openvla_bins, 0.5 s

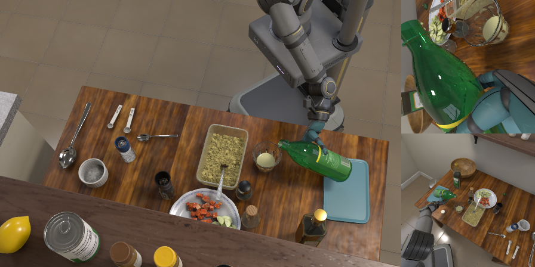R 338 74 1340, 16 84 -51, -45 52 72, 70, tips 11 -3 105, 18 78 105, 3 79 105. Camera 1398, -7 -44 -90

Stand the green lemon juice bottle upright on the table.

121 136 119 136 64 143 172 128 128 128 128 128 128 128 128 128
